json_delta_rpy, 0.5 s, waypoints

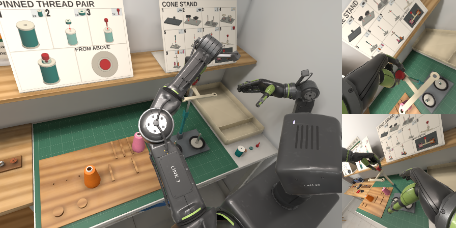R 358 -284 1183, 16 89 -42, 98 -18 0, 96, tips 15 -12 123, 21 106 124, 4 106 125, -13 107 122, -28 104 102. L 519 -116 1203, 1 0 -100, -85 53 -1, 2, tips -1 -35 123, 29 -59 125, 6 -44 69, -10 -42 62, -22 -41 56. Base. Camera 43 415 1681, 53 -48 -70, -56 -81 14

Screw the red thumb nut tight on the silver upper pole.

{"right": {"thumb": {"thumb_x": 0.0, "thumb_y": 0.1, "thumb_z": 0.0}, "index": {"index_x": 0.0, "index_y": -0.1, "index_z": 0.0}, "middle": {"middle_x": 0.0, "middle_y": -0.1, "middle_z": 0.0}, "ring": {"ring_x": 0.0, "ring_y": -0.1, "ring_z": 0.0}, "little": {"little_x": 0.0, "little_y": -0.1, "little_z": 0.0}}, "left": {"position": {"x": 0.2, "y": -0.1, "z": -0.3}, "grip": 0.20, "thumb": {"thumb_x": 12.7, "thumb_y": 12.4, "thumb_z": 0.8}, "index": {"index_x": -11.1, "index_y": -11.2, "index_z": 0.0}, "middle": {"middle_x": 0.0, "middle_y": 0.0, "middle_z": 0.1}, "ring": {"ring_x": 0.0, "ring_y": 0.0, "ring_z": 0.2}, "little": {"little_x": 0.3, "little_y": 0.0, "little_z": 0.0}}, "base": {"forward": -0.1, "left": 0.2, "turn_left": 0.0}}
